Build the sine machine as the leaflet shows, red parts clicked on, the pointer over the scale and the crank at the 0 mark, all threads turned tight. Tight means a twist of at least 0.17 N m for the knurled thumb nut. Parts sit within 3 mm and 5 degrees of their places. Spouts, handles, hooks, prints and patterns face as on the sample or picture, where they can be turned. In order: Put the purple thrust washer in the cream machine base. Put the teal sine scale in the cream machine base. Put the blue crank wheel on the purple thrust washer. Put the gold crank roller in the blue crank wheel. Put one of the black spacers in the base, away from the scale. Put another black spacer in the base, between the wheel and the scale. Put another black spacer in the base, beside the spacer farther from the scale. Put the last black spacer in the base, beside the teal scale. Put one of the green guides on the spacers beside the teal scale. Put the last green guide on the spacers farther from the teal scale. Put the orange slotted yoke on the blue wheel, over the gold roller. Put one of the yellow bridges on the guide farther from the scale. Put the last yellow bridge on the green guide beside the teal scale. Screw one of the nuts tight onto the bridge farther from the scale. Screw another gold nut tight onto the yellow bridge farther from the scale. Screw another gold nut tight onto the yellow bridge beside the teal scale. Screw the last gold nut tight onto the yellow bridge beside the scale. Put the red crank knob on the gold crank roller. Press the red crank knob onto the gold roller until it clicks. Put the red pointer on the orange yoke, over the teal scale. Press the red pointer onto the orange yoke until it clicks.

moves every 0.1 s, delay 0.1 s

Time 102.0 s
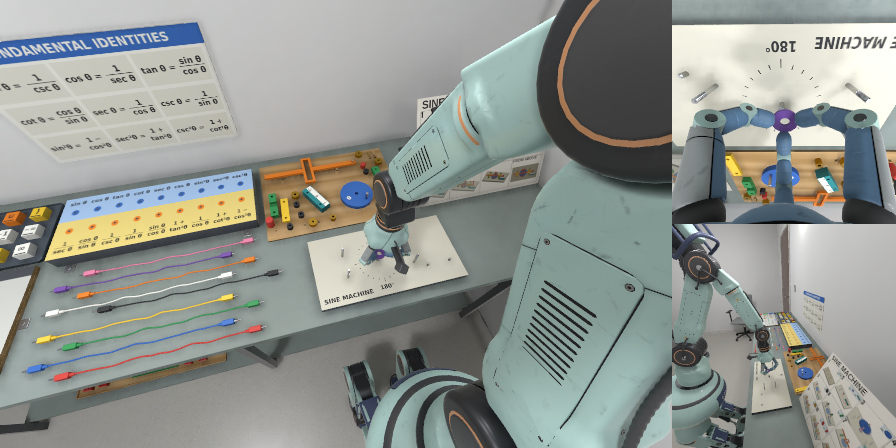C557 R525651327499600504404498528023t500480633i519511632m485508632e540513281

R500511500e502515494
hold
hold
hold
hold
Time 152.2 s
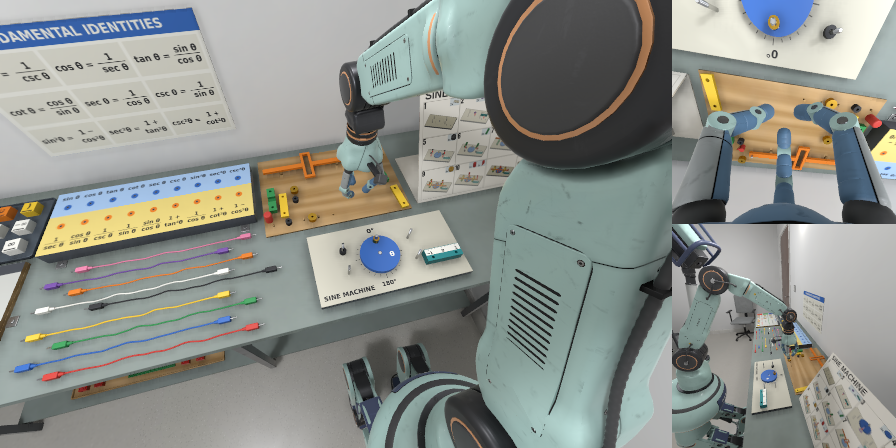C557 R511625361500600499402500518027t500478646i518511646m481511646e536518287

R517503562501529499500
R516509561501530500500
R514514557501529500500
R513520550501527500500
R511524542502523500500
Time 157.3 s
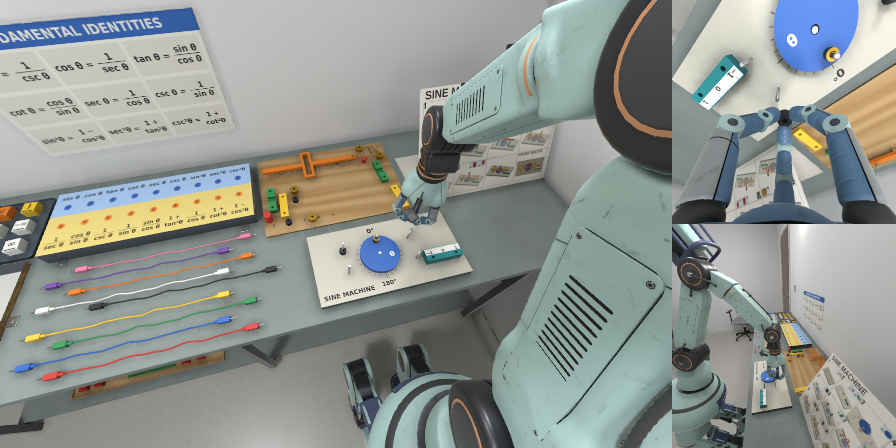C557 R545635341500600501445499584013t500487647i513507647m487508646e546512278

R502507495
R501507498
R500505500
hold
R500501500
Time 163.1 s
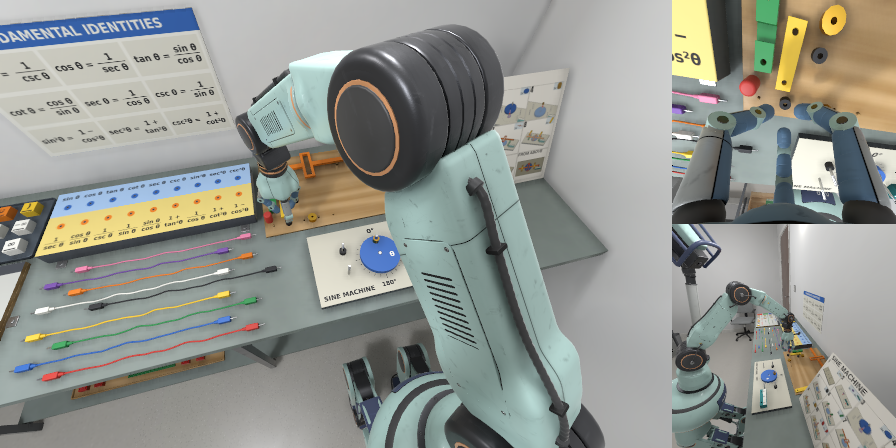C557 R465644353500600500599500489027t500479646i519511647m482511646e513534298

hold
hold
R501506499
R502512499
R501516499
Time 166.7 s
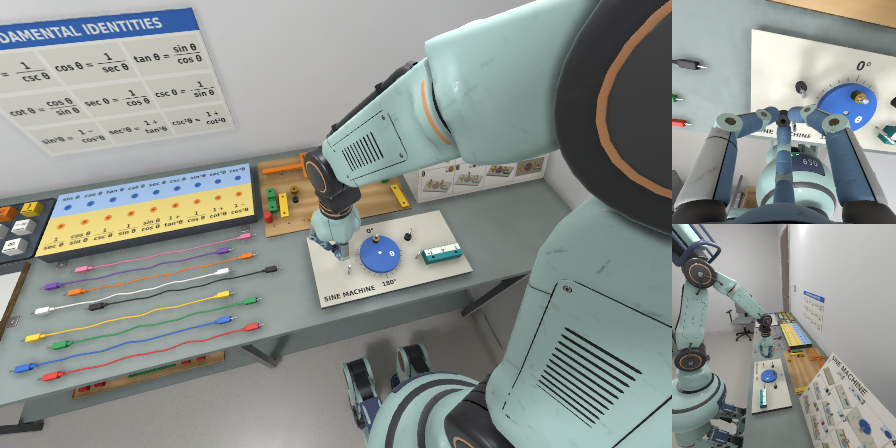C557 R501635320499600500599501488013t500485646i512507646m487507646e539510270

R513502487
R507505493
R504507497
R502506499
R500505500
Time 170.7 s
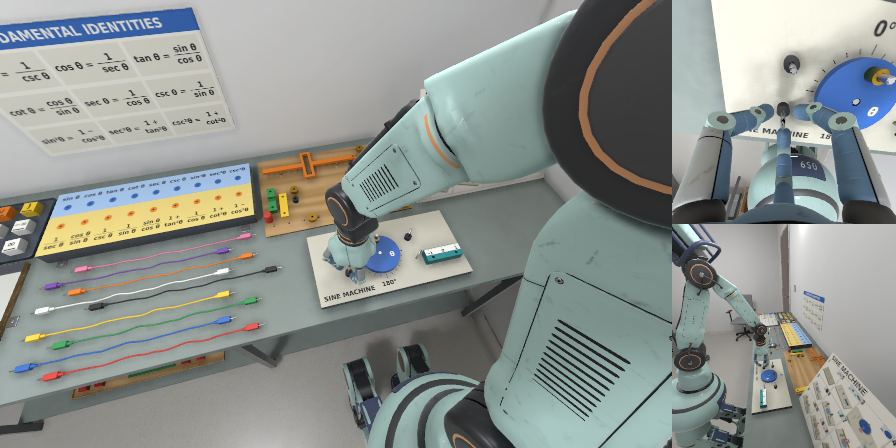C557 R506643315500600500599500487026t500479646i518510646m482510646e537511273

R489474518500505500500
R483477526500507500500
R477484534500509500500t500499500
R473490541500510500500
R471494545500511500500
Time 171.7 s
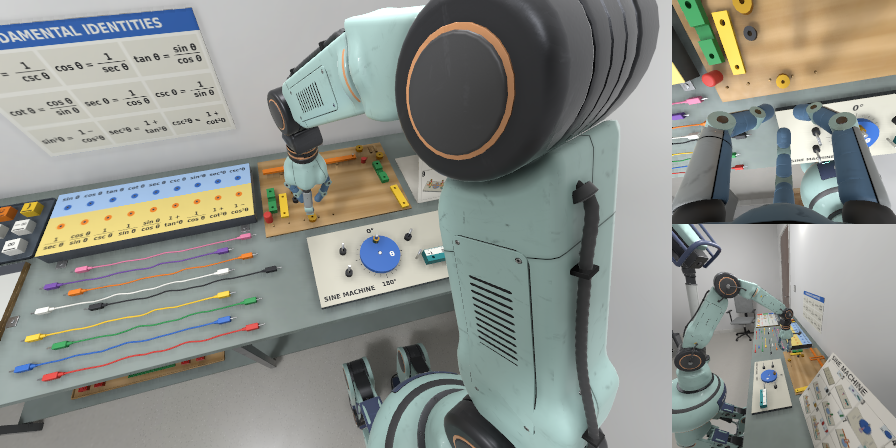C557 R481632354501600499589499455027t500478646i518510646m482511646e524523291

R476509538501509500500
R480512531501508500500
R485516523501507501500
R491517515501505501500
R495516509
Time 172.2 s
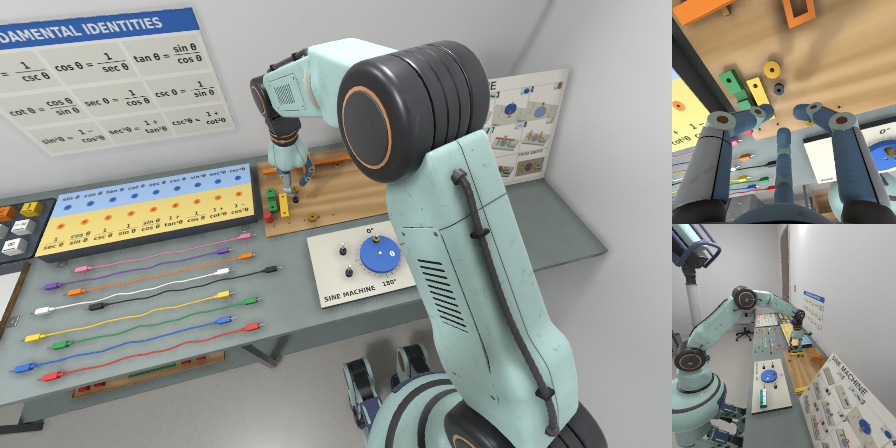C557 R470638370501600499581499441027t500478646i518510646m482511646e515539304

R497514505501501500500
R499510502
R499505500
R500503500
hold
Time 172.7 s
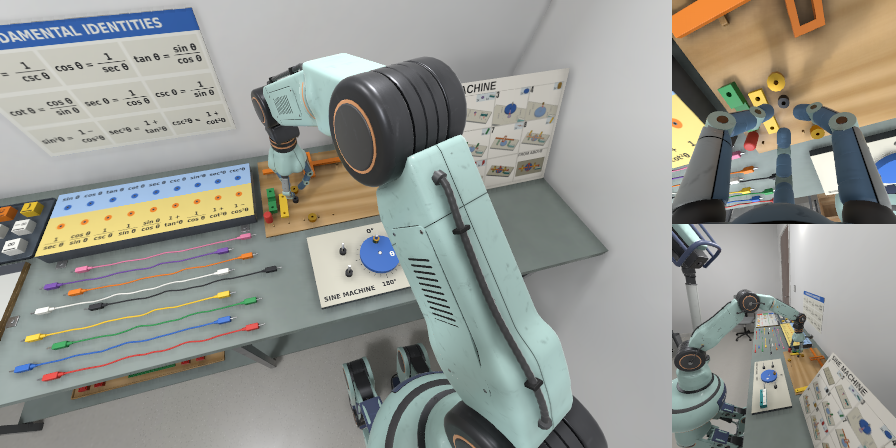C557 R468644372501600500580500440027t500478646i518510646m482511646e513544307

hold
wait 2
R500506500
R499512500500500501500
R499516500
R500516500
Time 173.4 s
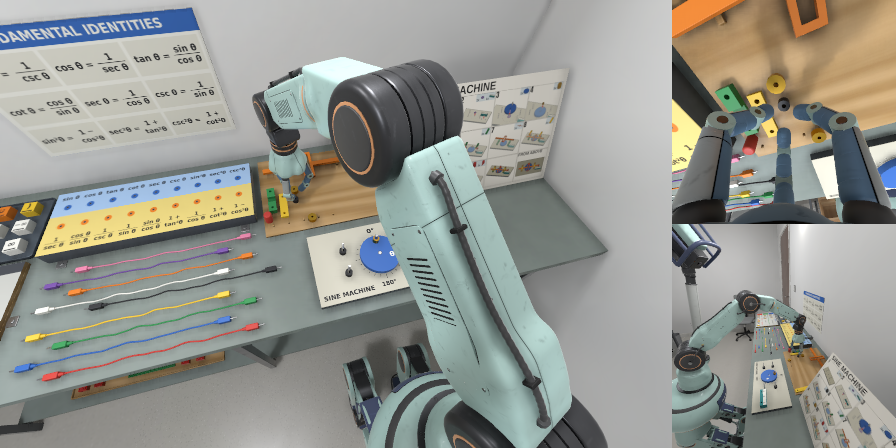C557 R468647372500600500580500440027t500478646i518510646m482511646e512545308

R500515500
R500513500t500505500i496498500m504498500
R500510500
R500506500m504498500
Rt500505500i496498500m504498500
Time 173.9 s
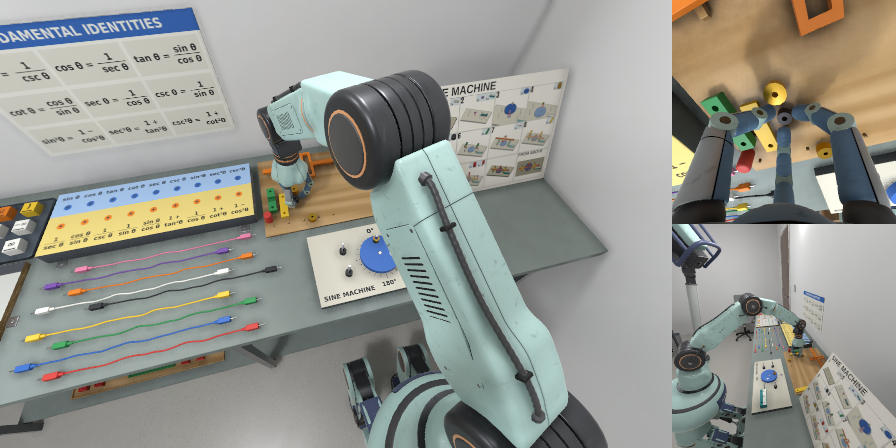C557 R468654372500600500580500440020t500482646i515509646m484509647e511548310

Ri496498500m504498500
Rt500504500i496498500m504498500
Rt500501499i499499499m502499499
Rt500504498i495496497m506496497
Rt500505497i493496496m507496496
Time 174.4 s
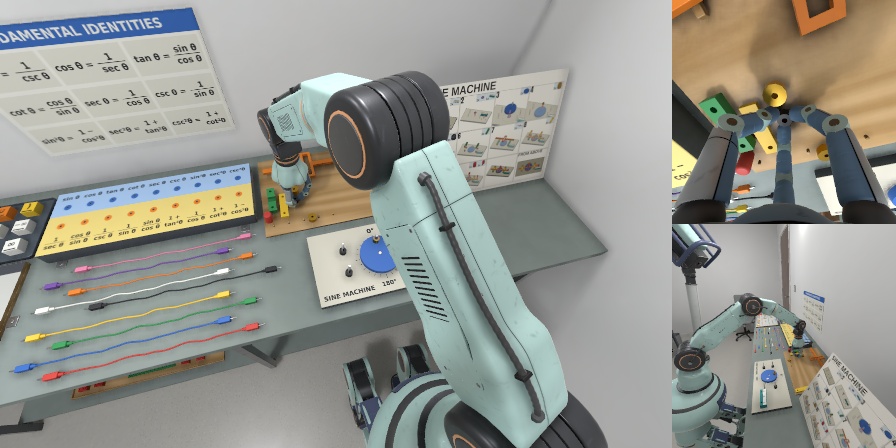C557 R468655372500600500580500440015t500485647i513508647m487508647e511548310

hold
hold
R503496499500494500500
R506490497500487500500
R511483493500479500500
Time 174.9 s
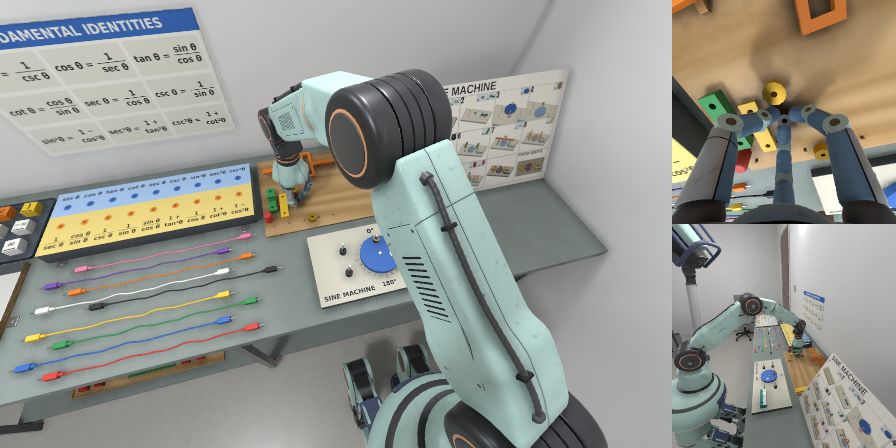C557 R469653372500600500584500445013t500486646i513508646m487507646e511547310

R516479490500470499500
R521475487500461500500
R525475485500454500500
R528477484500451499500
R528482483500451499500
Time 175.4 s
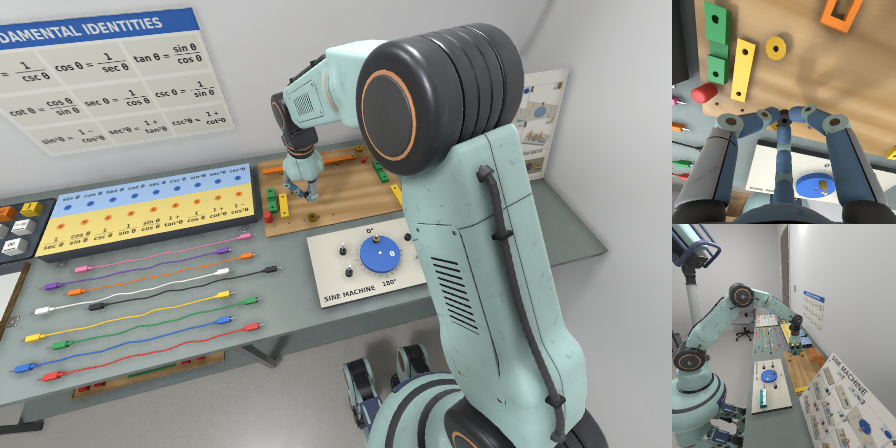C557 R480641366499600501599501511013t500486646i513508646m487507646e519535303

R528488482499450499500
R529493482499451499500
R529496483500451500500
R529498483500451500500
R529498483500451499500
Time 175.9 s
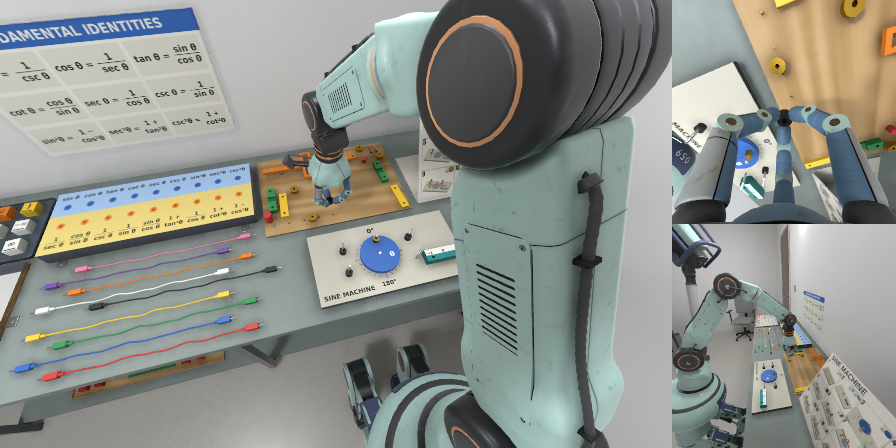C557 R497636355499600501543500591013t500486646i513508646m487507646e530522292

R528499483500451499500
R529500483500451499500
R529500483500451499500
R529499482500450499500
R529499482500451499500
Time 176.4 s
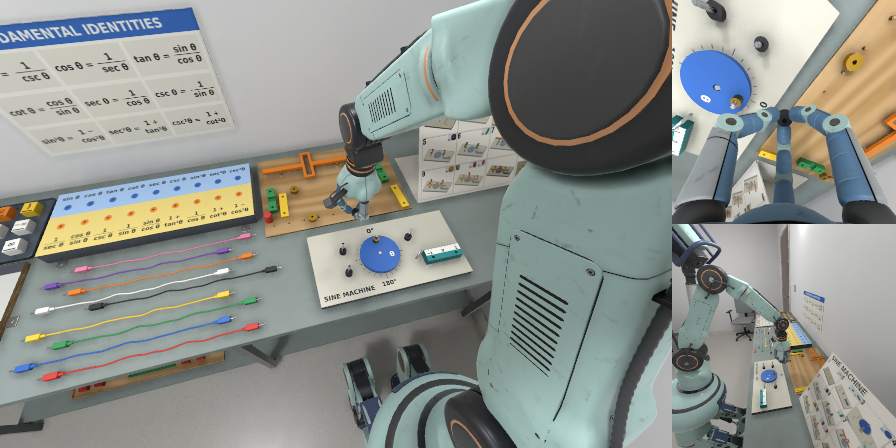C557 R512636347499600501462499592013t500486646i513508646m487507646e536517285

R529500483500451499500
R529500483500450499500
R528500483500451499500
R529499482500450499500
R529499482500450498500
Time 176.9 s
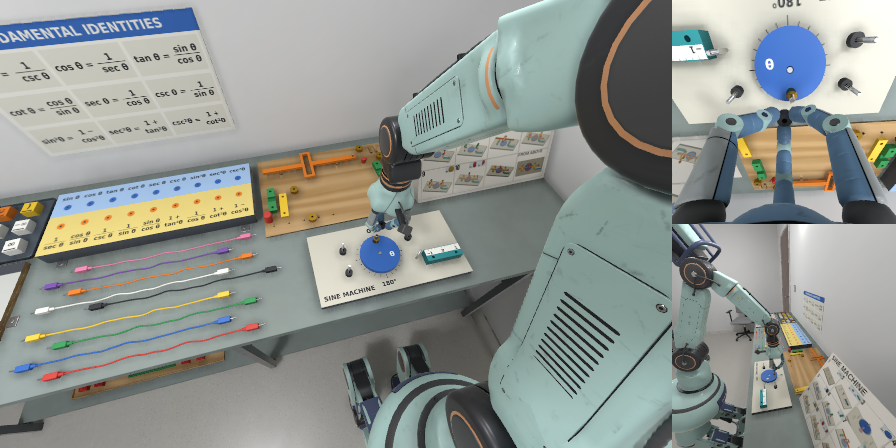C557 R527636337499600501403499525013t500486646i513508646m487507646e542512277

R529500483500450498500
R528500483499450499500
R526500484499452499500
R523500487500457499500
R519500489500462499500
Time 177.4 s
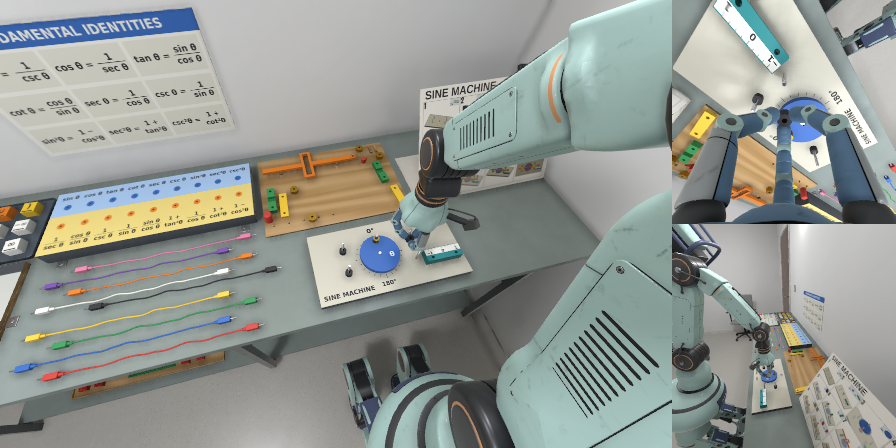C557 R543635328500600500421500439013t500486646i513508646m487507646e546509269

R514501491500471499500
R509502494500480499500
R505505497500488500500
R503507499500494500500
R501506500
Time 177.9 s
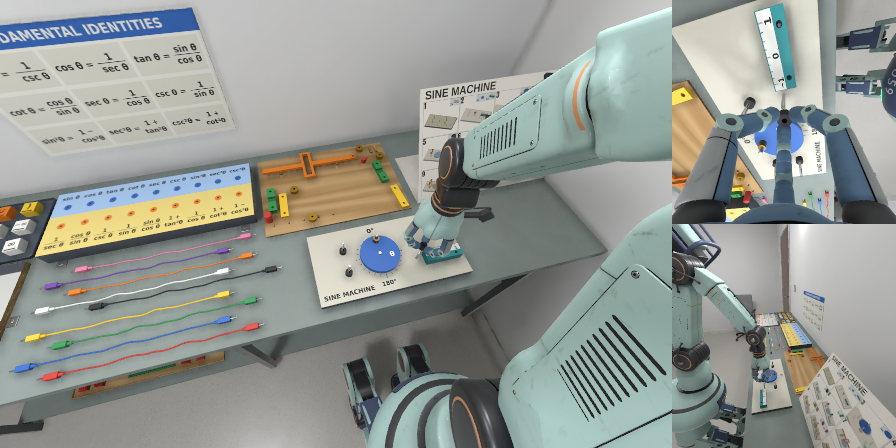C557 R548637325500600500453500412013t500486646i513508646m487507646e547509268

R500504500
R500503499
Ri493495496m507498497
hold
hold
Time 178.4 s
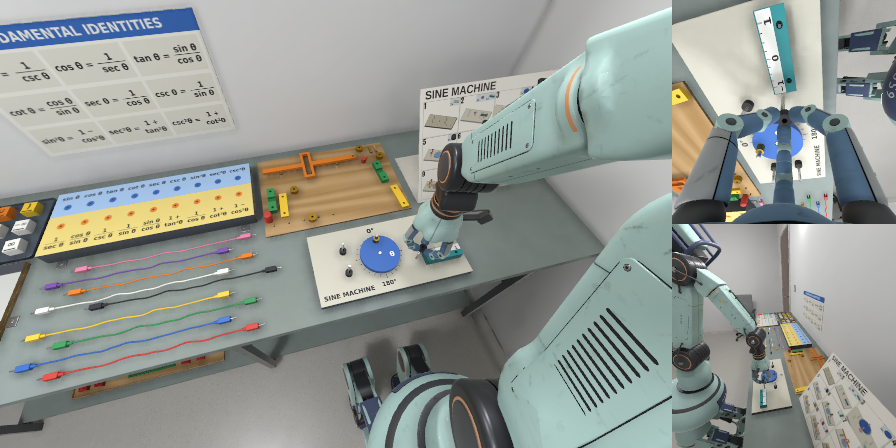C557 R549639325500600500453500412013t500486646i513507646m488508646e547509269

R500500501500499500500
hold
hold
hold
R500502501i493497497m506496497
R500503502
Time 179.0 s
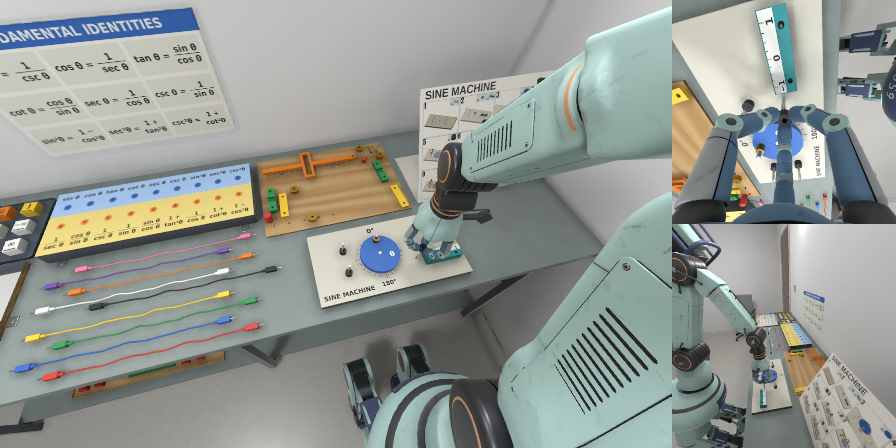C557 R549639325500600500454500411013t500486646i513507646m488508646e547509269

R500503501
R500503500
R500504500
R500504500
R500504500
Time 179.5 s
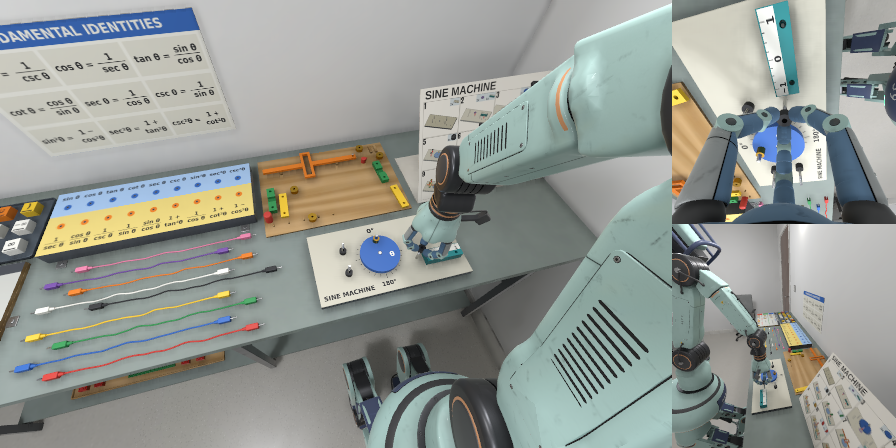C557 R549641325500600500454500411013t500486646i513507646m488507646e547510271

R500504500
hold
hold
hold
R501505500t501504499i492496496
R501511500
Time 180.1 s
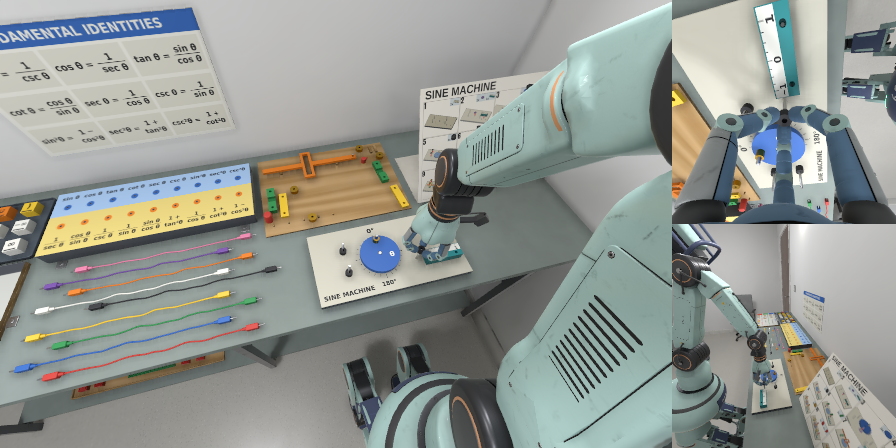C557 R549642325500600500454500411013t500486646i513507646m488507646e547510272

R500516500
R500519500
R500516500
R500511500
R500506500
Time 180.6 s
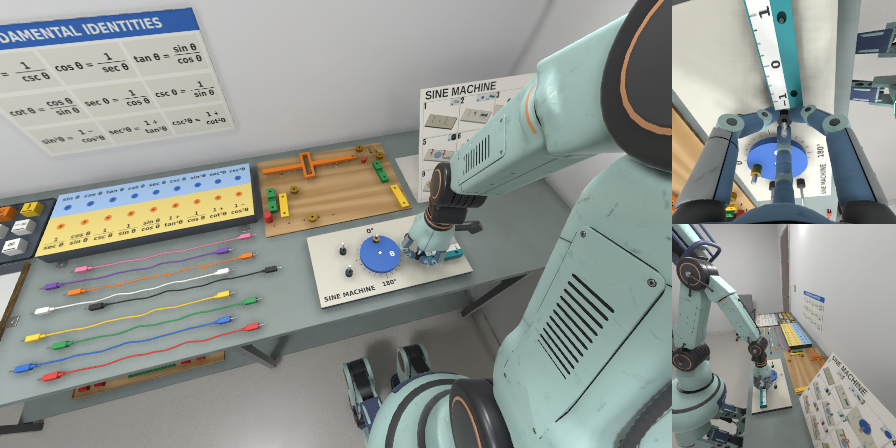C557 R549650325500600500454500411013t500486647i513507646m487507646e547513279

R500504500t500503498i495497497m504498497
Rt500501499i498499499m502499499
R500500500500501500500t500499500i501500500m499501500
Rt500497500i503502500m497502500
Rt500495500i505502500m496503500
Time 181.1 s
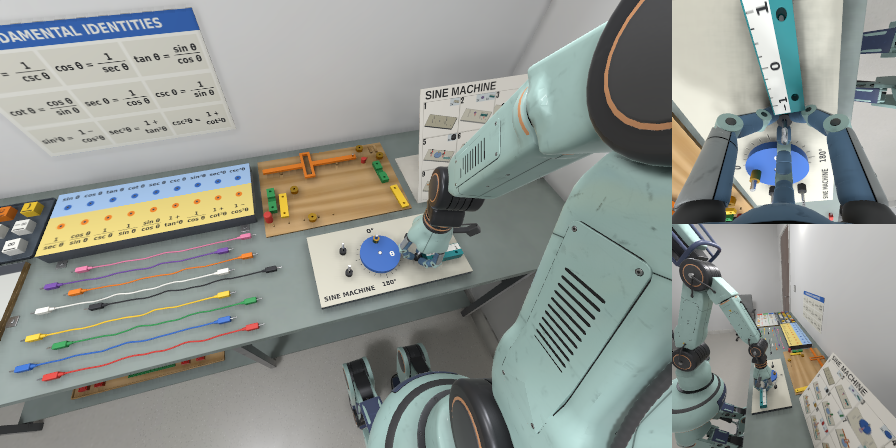C557 R549652325500600500453500412014t500485646i513508646m487507646e547514281

Rt500493500i506503500m495503500
hold
Rt500498500i502501500
R500496500
R500492500
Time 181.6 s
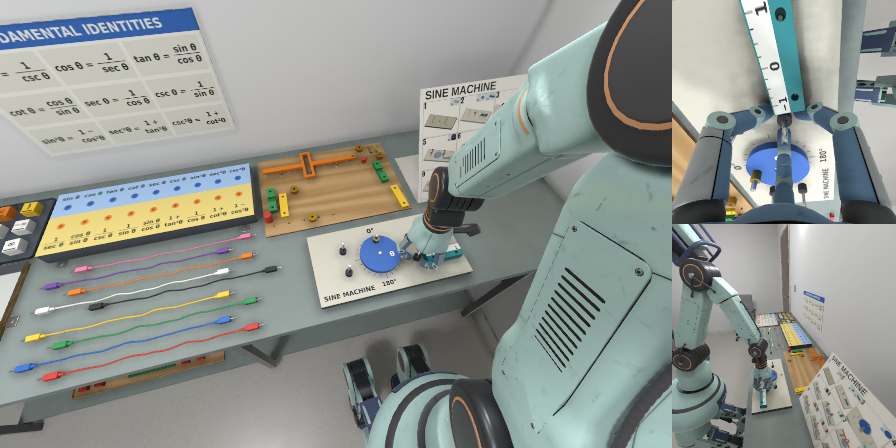C557 R549652325500600500453500412028t500478646i519511646m481511646e547514281

R500486500
R500480501t500495500i505503500m496502500
R499475506500503500500i504502500
R497473513500507500500
R495475525500512500500
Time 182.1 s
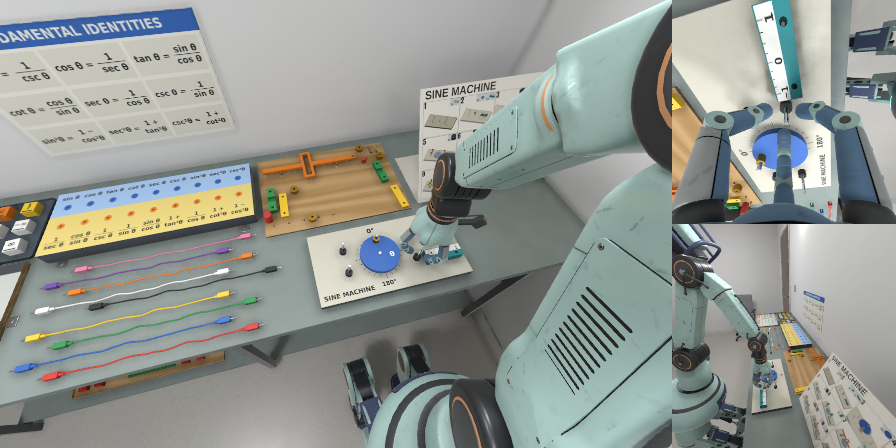C557 R549643327500600501451500413034t500475646i522512646m479512646e547511274

R492478537500518500500
R489484548500523500500
R488490556500526500500
R487494563500528500500
R486497565500528501500
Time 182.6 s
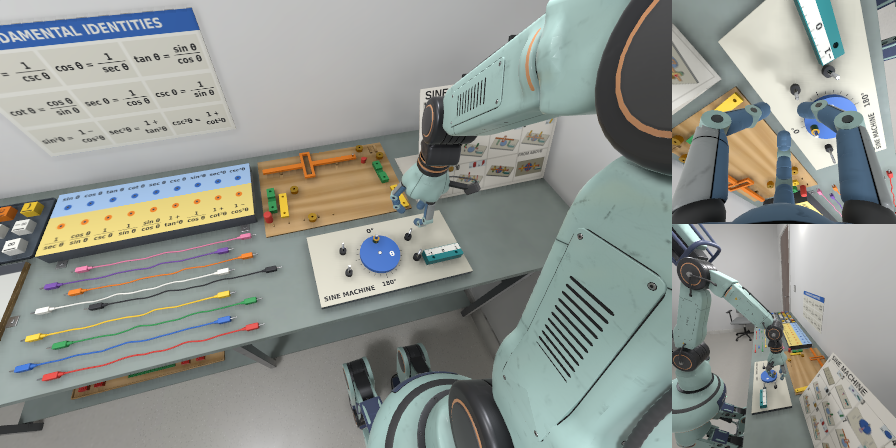C557 R543632352501600500420501440036t500473646i523513646m477513646e545516286

R486499566501528501500
R486501565501528500500
R486503564501528500500
R487505560501527501500
R489509553501525501500
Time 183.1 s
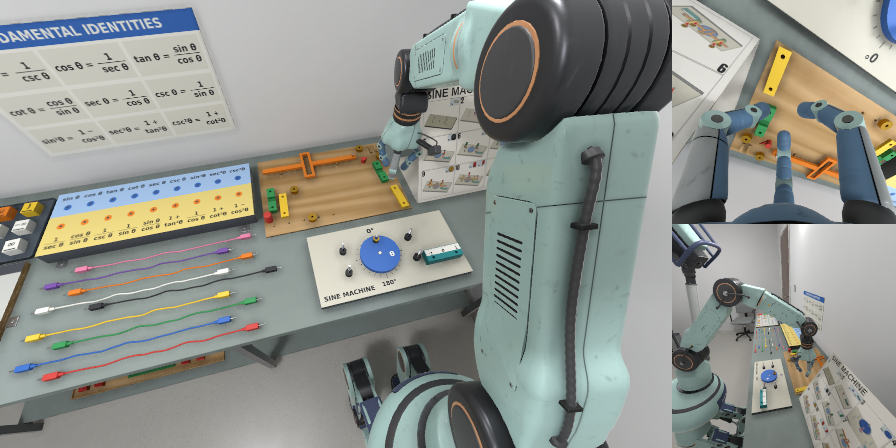C557 R536632384501600499401501484037t500473646i523513646m477513646e543531306

R491512544501521500500
R494516532501516500500
R496518522501512500500
R497516514502507500500
R498514507501503500500
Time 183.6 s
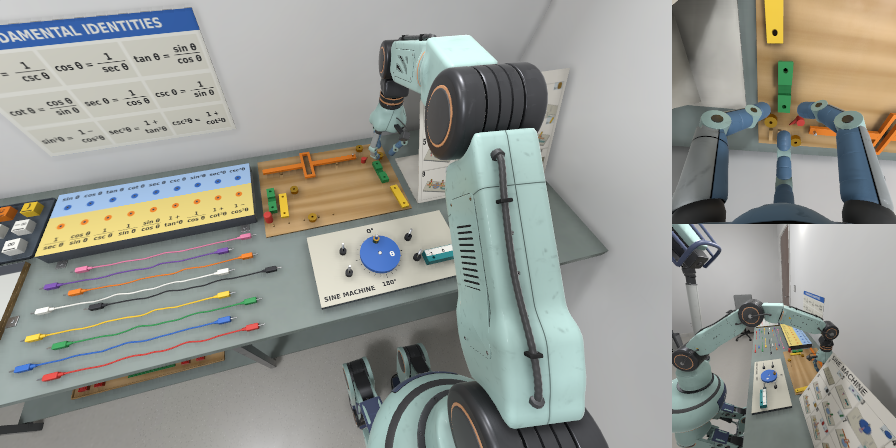C557 R531639405500600499402501520037t500473646i523513646m477513646e540552322

R499510503
R500506501
R500503500
hold
hold
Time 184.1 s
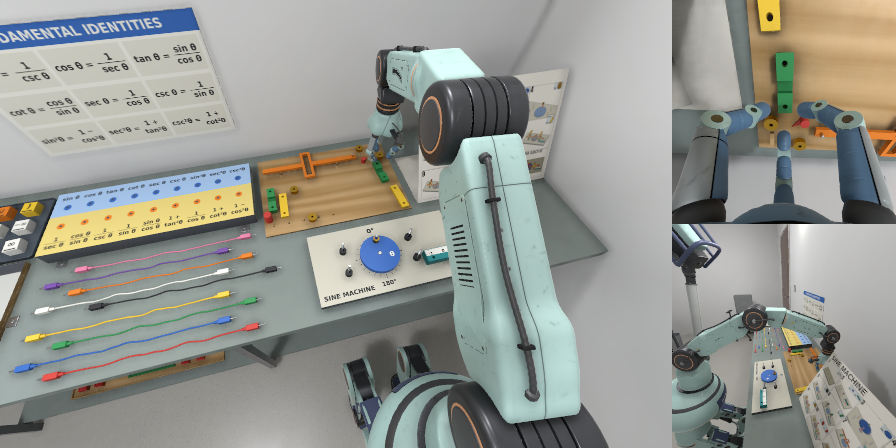C557 R531644407500600500403501522037t500473646i523513646m477513646e540555324

hold
R500506501
R499512502501500501500
R499516502
R499516501
R500515500
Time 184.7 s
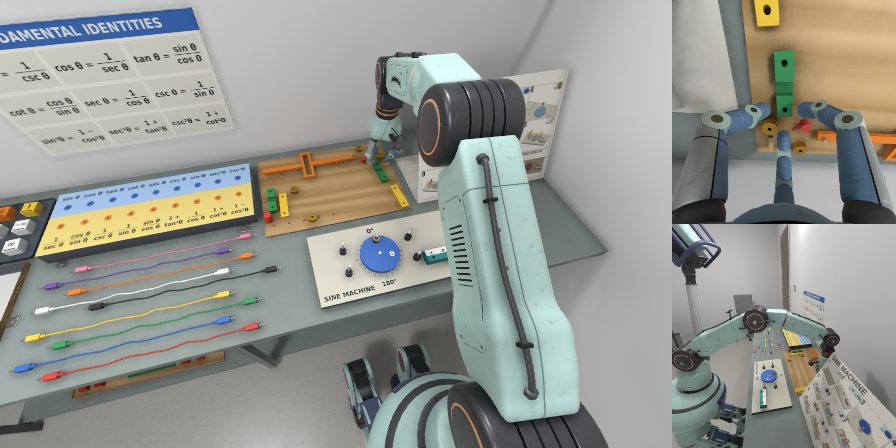C557 R530648407500600501403500522037t500473646i523513646m477513646e540557325

R500513500t500505500i496498500m504498500
R500509500
R500506500m504498500
Rt500505500i496498500m504498500
R500501500500501500500m504498500
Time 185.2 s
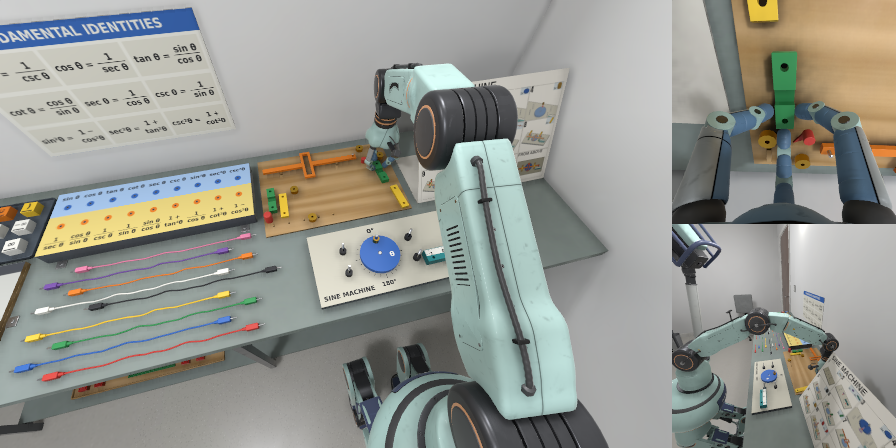C557 R530654408500600501403499522029t500478646i520511646m481511647e540560326

Rt500505500i496498500m504498500
R500500500500500500500t500501500i499499500m501499500
Rt500504498i495497497m505497497
Rt500506496i491494495m508495495
Rt500507497
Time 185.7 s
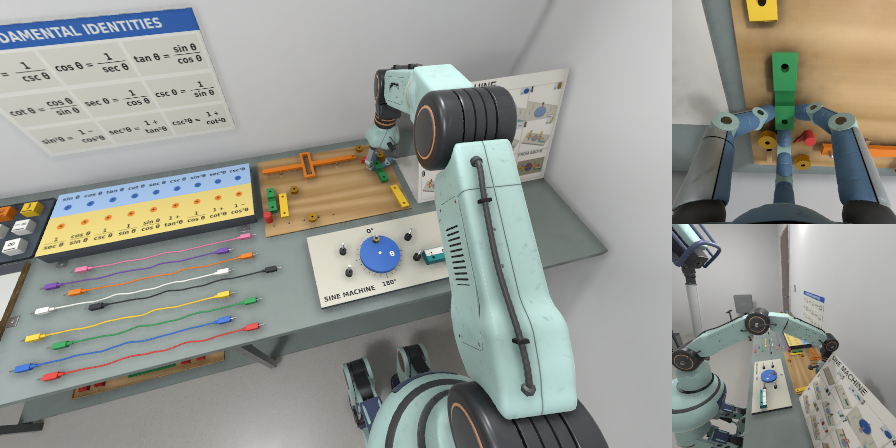C557 R530654408500600501403499523023t500481647i518511646m483510646e540560326

Ri493495497m507496497
hold
hold
R501495495
R502489488
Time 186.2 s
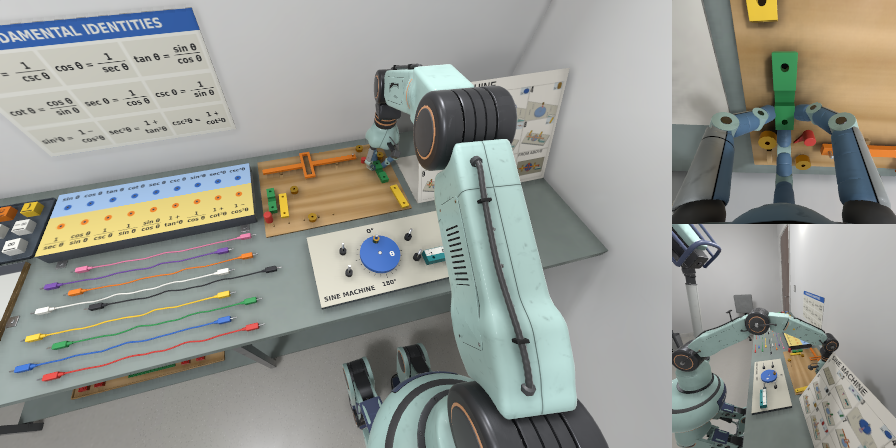C557 R530654407500600501403499523022t500481646i517510646m484510646e540560326

R504480479500501500500
R506475469
R508472460
R510472453499501500500
R512476447
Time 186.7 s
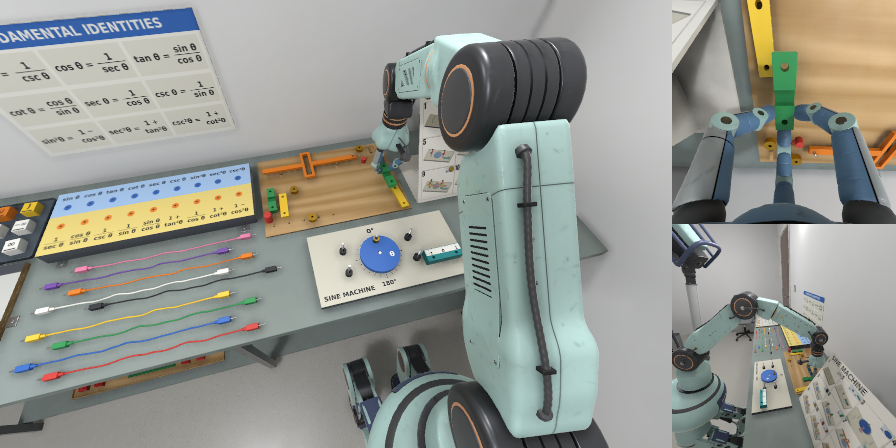C557 R534642392499600501403499524022t500481646i517510646m484510646e541542316

R512482445499501500500
R512488444499501500500
R512492444499501500500
R511495447
R511498451499501500500
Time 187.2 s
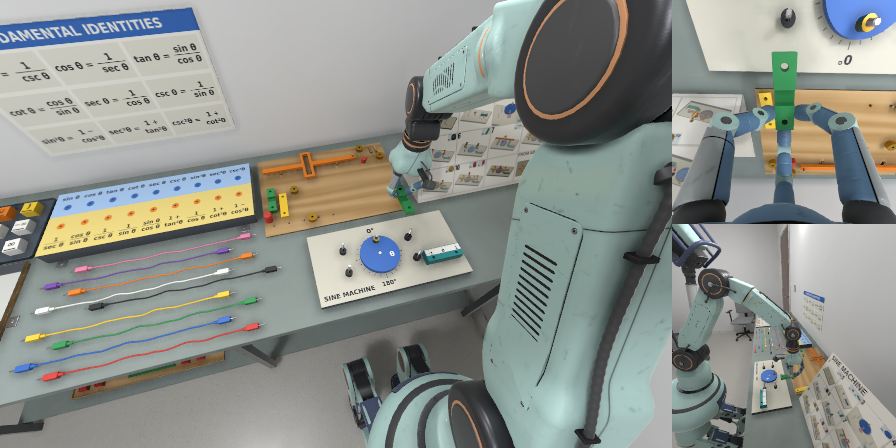C557 R540635362499600501403499526022t500481646i517510646m484510646e544521294

R509499457
R508499463
R506500473499501500500
R504502482
R502505490
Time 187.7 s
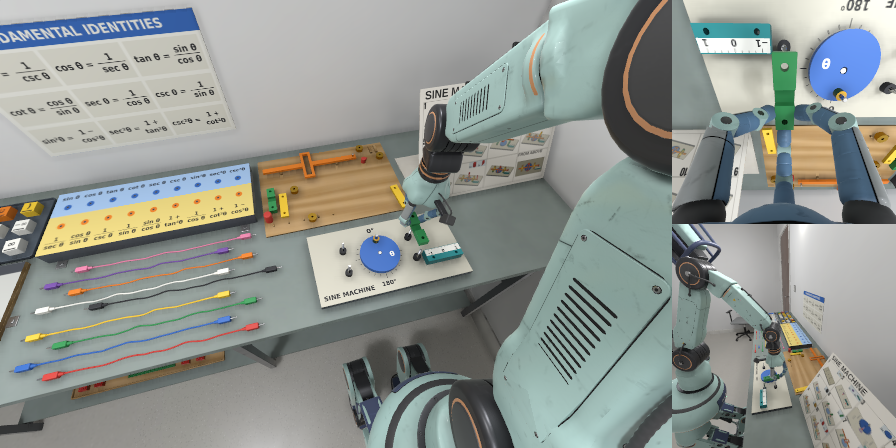C557 R545634342499600501404499528022t500481646i517510646m484510646e546512278

R501507495
R500506498
R500505500499500500500
hold
R500501500
